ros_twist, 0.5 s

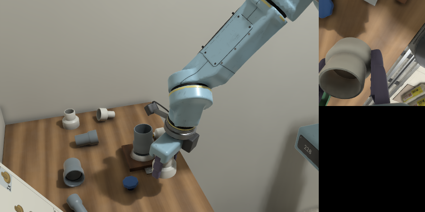R 603 -14 80, 13 -16 -98, -79 -62 0, 53. Base. Camera 825 607 625, -25 -81 -52, -95 30 0

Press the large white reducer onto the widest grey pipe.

twist: {linear: {x: 0.011, y: -0.190, z: 0.083}, angular: {x: -0.02, y: 0.00, z: -0.60}}
gripper: {position: 0.043}
cmd_vel: {linear: {x: 0.000, y: 0.000}, angular: {z: 0.000}}
